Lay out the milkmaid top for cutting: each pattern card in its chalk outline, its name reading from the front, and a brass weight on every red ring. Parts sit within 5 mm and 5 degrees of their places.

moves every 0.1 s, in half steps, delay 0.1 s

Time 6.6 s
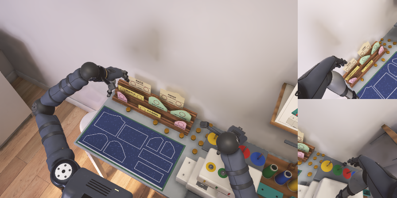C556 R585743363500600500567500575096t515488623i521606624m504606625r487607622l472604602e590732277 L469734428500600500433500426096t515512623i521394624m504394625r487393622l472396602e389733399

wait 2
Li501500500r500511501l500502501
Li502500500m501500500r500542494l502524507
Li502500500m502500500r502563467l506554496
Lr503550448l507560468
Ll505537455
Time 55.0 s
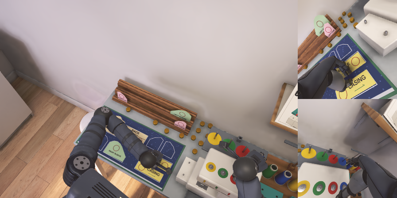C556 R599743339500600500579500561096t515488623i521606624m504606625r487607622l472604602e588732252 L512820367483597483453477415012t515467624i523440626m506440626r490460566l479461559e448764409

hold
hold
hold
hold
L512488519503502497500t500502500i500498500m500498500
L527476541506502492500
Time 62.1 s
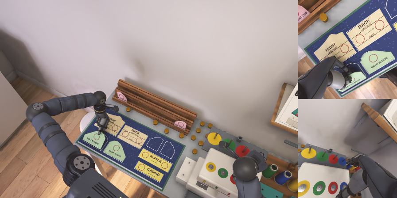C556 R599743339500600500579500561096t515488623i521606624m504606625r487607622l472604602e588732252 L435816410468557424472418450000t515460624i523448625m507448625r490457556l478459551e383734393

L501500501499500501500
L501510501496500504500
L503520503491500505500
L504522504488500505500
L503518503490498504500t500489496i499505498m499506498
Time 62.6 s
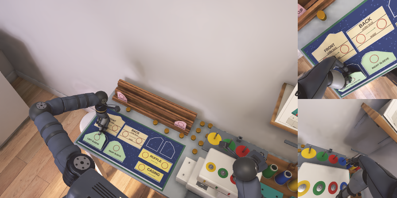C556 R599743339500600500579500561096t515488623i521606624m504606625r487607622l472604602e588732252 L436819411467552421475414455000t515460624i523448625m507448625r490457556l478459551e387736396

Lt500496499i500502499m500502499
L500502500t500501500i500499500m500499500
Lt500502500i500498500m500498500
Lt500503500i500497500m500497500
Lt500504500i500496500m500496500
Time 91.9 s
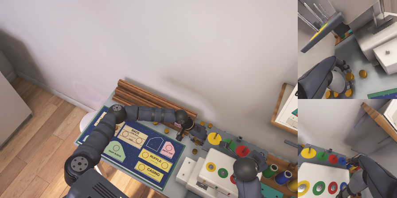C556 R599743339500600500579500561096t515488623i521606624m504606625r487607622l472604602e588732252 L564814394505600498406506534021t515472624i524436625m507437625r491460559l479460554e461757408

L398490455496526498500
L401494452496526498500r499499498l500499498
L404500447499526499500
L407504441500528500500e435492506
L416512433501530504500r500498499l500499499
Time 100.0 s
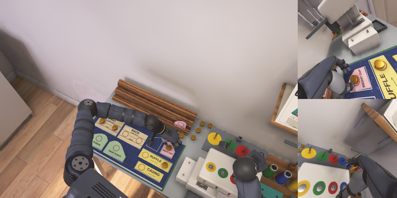C556 R599743339500600500579500561096t515488623i521606624m504606625r487607622l472604602e588732252 L536817394503600500402503520035t514478624i524428626m507428625r490460566l478461559e436755412

L598500538500480500500e588504495
L595508541501480499500
L588510542501480499500
L568510535501484499500
L549506526500490497500
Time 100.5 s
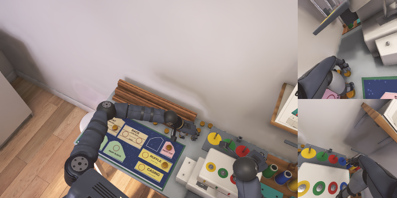C556 R599743339500600500579500561096t515488623i521606624m504606625r487607622l472604602e588732252 L561818405503600500400503502036t514478624i524428626m507428625r490460566l478461560e458758409

L525504515500494497500
hold
hold
hold
L499514499
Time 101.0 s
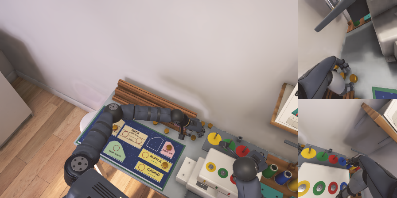C556 R599743339500600500579500561096t515488623i521606624m504606625r487607622l472604602e588732252 L566819407504600500400504498036t514478624i524428626m507428625r490460566l478461560e461758408

L499528499t501496500i500505500m500503500
L499532499t501495500m500504500
L500526500t500495500i500506500m500504500
L500514500t500496500i500506500m500504500
Lt500496500i500506500m500504500
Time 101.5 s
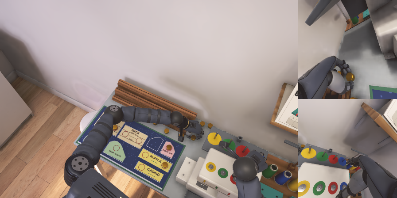C556 R599743339500600500579500561096t515488623i521606624m504606625r487607622l472604602e588732252 L565825407504600500400504498026t515473624i524433626m506432625r490460566l478461560e461762407

Lt500501500i500501499m500504500
L500500500499500501500i500500499m500504500
Lt501496499i500504499m499500500
Lt501490498i499506499m500501499r500499499l501500499
L499496499t501491498r500500497l501500497
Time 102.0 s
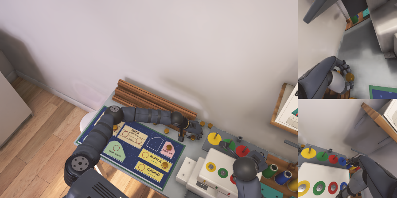C556 R599743339500600500579500561096t515488623i521606624m504606625r487607622l472604602e588732252 L566825407503600500400503498023t515474624i524436625m506435625r490460566l478461559e462761406

L499478499t501491498m500502499
L493458495501502499500t501490498i499506499m500503499r500500497l501500497e488476511
L468450486503512500500i499507499m500504499r500500497l501500497e465468518
L437456473501522501500t501489498i499508498r500500497
L415474464500528500500t501488497i499509497m500505498r500500497l500500498
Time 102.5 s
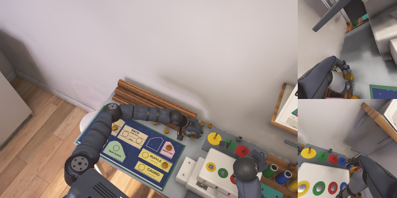C556 R599743339500600500579500561096t515488623i521606624m504606625r487607622l472604602e588732252 L561817405503600501400503504022t515472624i524436626m506435625r490460561l479461555e454756410

L405488462500532500500t502486496r500499497l500500498
L400498462499534501500m499505498l500499498
L398500463499534501500
L398502463499534501500t502486496r499499499l500499499
L398502463499534501500e421480497
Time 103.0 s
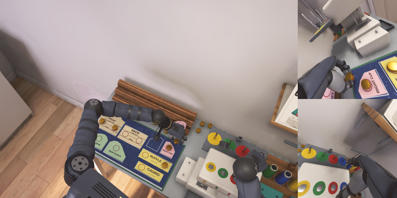C556 R599743339500600500579500561096t515488623i521606624m504606625r487607622l472604602e588732252 L535815395503600501406503533021t514472624i524437626m506436625r490459558l479460552e431754412

L399502465497534500500
L399502465497536500500i498509497r500499499l500499499
L400506462499536501500
L404510464499532501500
L422522471499526501500r500499499
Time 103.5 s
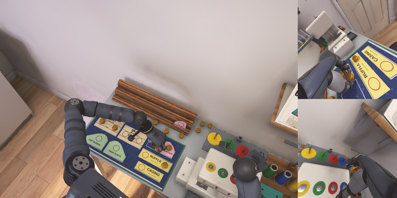C556 R599743339500600500579500561096t515488623i521606624m504606625r487607622l472604602e588732252 L508816385503600499421503561021t514471624i524437625m505436625r490458556l478459551e411749408

L446532479499518501500
L472538490499510501500
L492534497t502490497i499507498m500504499
L499520499t501497499i500502499m500501499
L500506500t500501500i500499500m500499500
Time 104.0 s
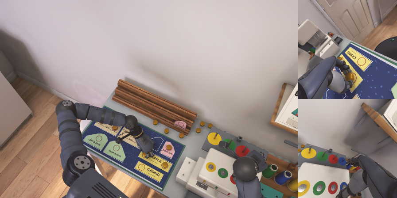C556 R599743339500600500579500561096t515488623i521606624m504606625r487607622l472604602e588732252 L499824382503600498428504569021t515472624i524437625m505436625r490457556l478459551e408750407

Lt500502500i500498500m500497500
Lt500503500i500497500m500496500
Lt500503500i500496500m500496500
Lm500499500r500500501
Li500497500m500499500r500501502l501502503
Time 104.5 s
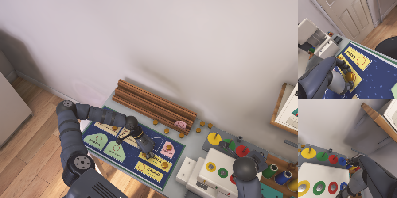C556 R599743339500600500579500561096t515488623i521606624m504606625r487607622l472604602e588732252 L499824382503600498428504569030t514476624i524432625m505431625r490457556l478459551e408750407

Lr500502506l500502505
Lm501499501r500501504
Lt501500500
Lr500500502l501500502
hold
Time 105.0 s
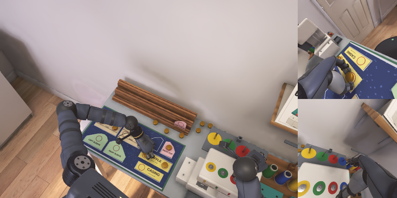C556 R599743339500600500579500561096t515488623i521606624m504606625r487607622l472604602e588732252 L499824382503600498428504569032t515476624i524430625m506430626r490459562l478461557e408750407

L500496500r500500502
L501476501500498500500r500500502l500500502
L507456505500494500500t500496500i499505500m500505500r500501503l500500503
L518454513497482497500m500506500l500500502
L529462522496470496500t500496500i500505500m500506500
L534472528496464496500t500496500i500504500
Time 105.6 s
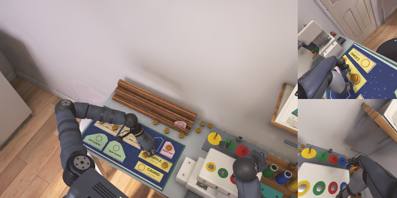C556 R599743339500600500579500561096t515488623i521606624m504606625r487607622l472604602e588732252 L501816384504600497422505562024t515473624i523434625m506435626r490460566l479461560e406748407

L536478530497462494500
L536482530497462494500m500502499
L536484530496462496500t500494499i500504499m500504499r500499499l500500498
L536486530495462494500t500499500i500501500m500501500r500499500l501500500
L537486528496462493500i500499500m500499500r500500501
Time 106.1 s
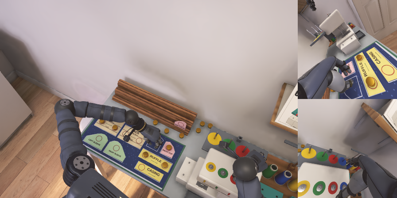C556 R599743339500600500579500561096t515488623i521606624m504606625r487607622l472604602e588732252 L510811391509600496407510534015t515469624i524438625m506439625r490460565l478461559e407747407

L536486527497462494500l500500501e514494506
L536486527496462496500i500499500m500499500e517500506
L534486528496460496500e518508505
L534490528496460496500e518512505
L536488530496462493500e521512505
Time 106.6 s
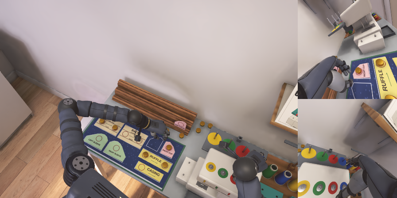C556 R599743339500600500579500561096t515488623i521606624m504606625r487607622l472604602e588732252 L521807400516599496401516495016t515469624i524438625m506438625r490460566l478461560e412749409

L536488530495462494500e524516505
L536488527496460496500e528514507
L536488527496460496500e532518506
L536488527497462494500e534522504
L534488528496462496500e539520504
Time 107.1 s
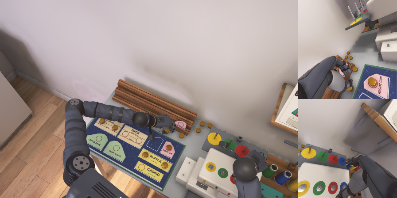C556 R599743339500600500579500561096t515488623i521606624m504606625r487607622l472604602e588732252 L531804407522598499410519460016t515469624i524438625m506438625r490460566l478461560e420753410

L534488528496462496500
L537488528497462494500
L537492526497462494500
L536492527496462496500
L536494527496462496500
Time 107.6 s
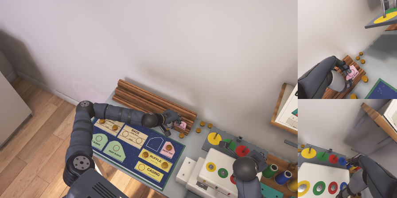C556 R599743339500600500579500561096t515488623i521606624m504606625r487607622l472604602e588732252 L541801415526597504431521431016t515469624i524438625m506438625r490460566l478461560e432759411

L536496527497464494500
L527500521496470496500
L518500513497478497500
L510500507
hold
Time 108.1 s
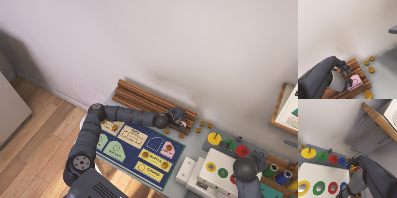C556 R599743339500600500579500561096t515488623i521606624m504606625r487607622l472604602e588732252 L548800421528596508452521414016t515469624i524438625m506438625r490460566l478461560e443762410

hold
L499500499500500500500
L499502499
L499516499
L501532499e501504499
L501540499e500510497
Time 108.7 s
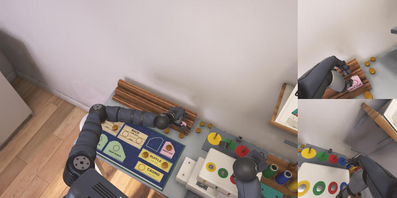C556 R599743339500600500579500561096t515488623i521606624m504606625r487607622l472604602e588732252 L548802421528596508453521414016t515469624i524438625m506438625r490460566l478461560e443763410

L500534500t500496500i500504500m500504500e499512496
L499520499496500501500i500505500m500505500
L499506499491500502500t500496500i500505500m500505500
L499500499493500504500t500496500i500505500m500505500
L499500499493500504500t500496500i500505500m500505500
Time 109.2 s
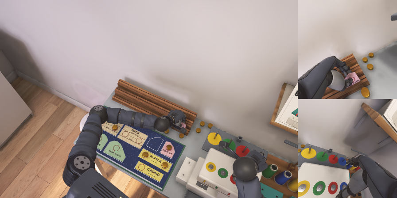C556 R599743339500600500579500561096t515488623i521606624m504606625r487607622l472604602e588732252 L548809421527596504452517414007t515465624i524443625m506443625r490460566l478461560e443764409

L500500500t500496500i500505500m500505500
Lt500496500i500505500m500504500
Lt500498499i500502499m500501499
Lt500491497i499504498m499503498r500500498l500500498
Lt501485494i498506497m499506496r500500497l501500497
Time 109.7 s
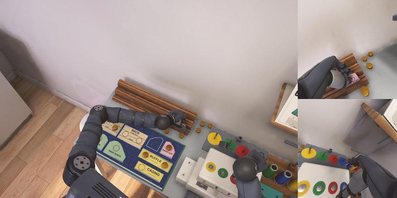C556 R599743339500600500579500561096t515488623i521606624m504606625r487607622l472604602e588732252 L548809420525597502452514413000t515462625i524448626m507447625r490460566l478461560e443764409

Lt502484494i498507497m499507496r500500497
L499496499t502484494i498508497m499508496r500500497l501499497
L497476497r500500497
L494456497497500503500r500500497l500500498
L483458494487500509500r500500497l500500498
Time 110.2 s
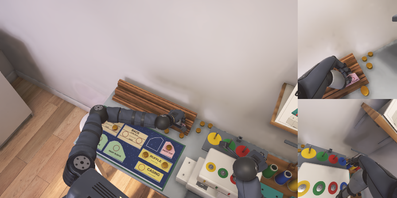C556 R599743339500600500579500561096t515488623i521606624m504606625r487607622l472604602e588732252 L548806420525597502452514413000t515460624i524448625m505448625r490460561l479460555e443762410

L471472489475500515500
L464490487470500517500r500499497l500499498
L461506487468500519500
L461512487467502520500
L461516487467502520500r499499499l500499499
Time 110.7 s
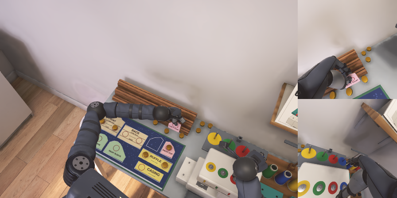C556 R599743339500600500579500561096t515488623i521606624m504606625r487607622l472604602e588732252 L539802416511597478452486413000t515460624i524448625m505448625r491459557l479459552e440758411

L462518489467500520500
L462522489465500518500e494492503
L461524487465500518500r500499499l500500499e496496501
L461524487467500520500
L464526484467500520500
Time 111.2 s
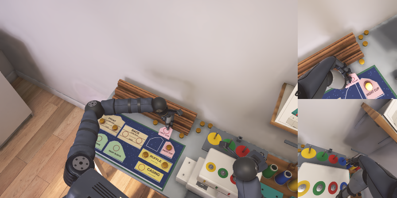C556 R599743339500600500579500561096t515488623i521606624m504606625r487607622l472604602e588732252 L528807412494586449458452424000t515460624i524448625m505448625r490458556l478458551e439758411

L465528483467500517500
L465532480467500517500
L465534480468500519500
L474528483474498516500
L482520489481498509500
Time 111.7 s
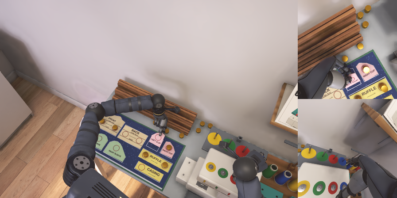C556 R599743339500600500579500561096t515488623i521606624m504606625r487607622l472604602e588732252 L518814406482564426468425442000t515460624i524448625m505448625r490458556l478459551e439762410

L490510495490500504500
hold
hold
Lt501484494i498509496r500499500
L501502499
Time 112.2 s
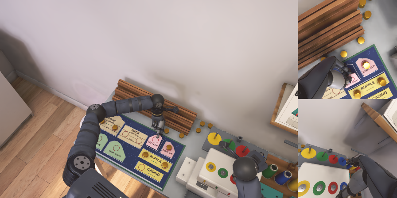C556 R599743339500600500579500561096t515488623i521606624m504606625r487607622l472604602e588732252 L516816405480559422471420447000t515460624i524448625m505448625r490458556l478459551e440763410

L501510501494500503500
L503520503490498504500
L503522503488498505500
L503518503491498505500t501488496i498506498m500505498
Lt500496499i499502499m500502499
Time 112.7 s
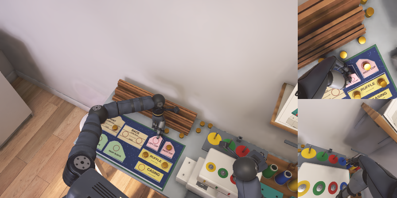C556 R599743339500600500579500561096t515488623i521606624m504606625r487607622l472604602e588732252 L517820405479553417474416453000t515460624i524449625m505448625r490457556l478459551e444765409

L500502500499500501500t500501500i500499500m500499500
Lt500502500i500498500m500498500
Lt500503500i500497500m500497500
Lt500504500i500496500m500496500
Lt500504500i500494500m500495500r500502503l500501504
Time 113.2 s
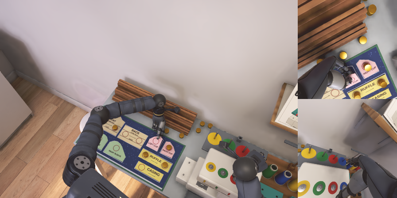C556 R599743339500600500579500561096t515488623i521606624m504606625r487607622l472604602e588732252 L517820405479551417475415454004t515464624i524446625m505445625r490457556l478459551e444765409

Lt500502500m501496500r500503504l500501503
Lm501497500r500502506l501502505
Ll500500503
L500500500503500497500l500500503
L499500499514500492500i499500500r500500502l500500502
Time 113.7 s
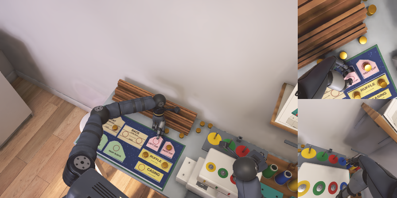C556 R599743339500600500579500561096t515488623i521606624m504606625r487607622l472604602e588732252 L517820405479551417475415454012t515466624i524440625m506440625r490460562l478460556e444765409

L497500497527500486500r500500502
L495500494533500480500r500500502l501500501
L497502497533500480500r500500502l501500501
L509504516535500482500
L521500535535500482500l500501501
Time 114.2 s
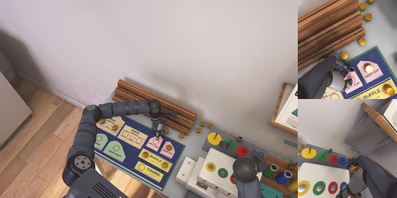C556 R599743339500600500579500561096t515488623i521606624m504606625r487607622l472604602e588732252 L517822406488574434463435434012t515466624i523440625m506440625r490460565l479460558e433763409

L516472529535500482500
L507448513530500483500
L500458500519500488500e477476505
L499484499
hold
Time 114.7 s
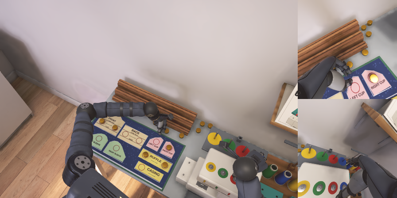C556 R599743338500600500579500561096t515488623i521606624m504606625r487607622l472604602e588732252 L520815411500589454456459420012t515466624i523440625m506440625r490460566l478461559e428759410

hold
L501500499500500500500
hold
L509498498503504500500t500509500i500491500m500491500
L524496500506510497500t500512500i500488500m500488500
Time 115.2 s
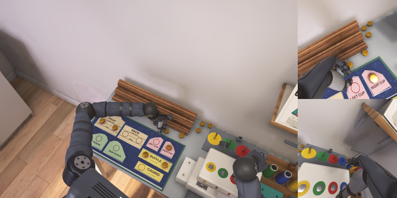C556 R599743339500600500579500561096t515488623i521606624m504606625r487607622l472604602e588732252 L520815411500589454456459420012t515467624i523440625m506439625r490460566l478461559e428759410

L541494497509518495500
L555492495513526493500
L563490491517530492500
L564490493517530492500
L564492493516528491500
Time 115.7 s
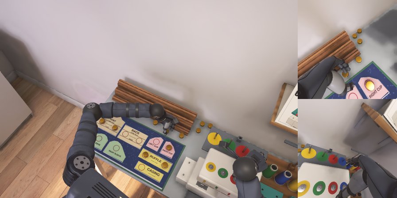C556 R599743339500600500579500561096t515488623i521606624m504606625r487607622l472604602e588732252 L533813410496594465437470428035t515478624i523428625m506428625r490460566l478461559e440761410

L564494493516530491500
L564496493517530492500
L564496493517530492500
L564500493516530494500
L565504497516528494500
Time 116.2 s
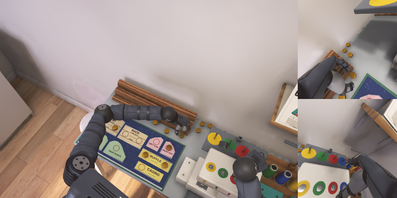C556 R599743339500600500579500561096t515488623i521606624m504606625r487607622l472604602e588732252 L550812409495598481418485445036t514478624i523428625m506428625r490460566l478461559e453763408

L566508504516528494500
L566512510516530491500
L563516518516530491500e546500485
L557520526515530489500e543500485
L544518533512526489500
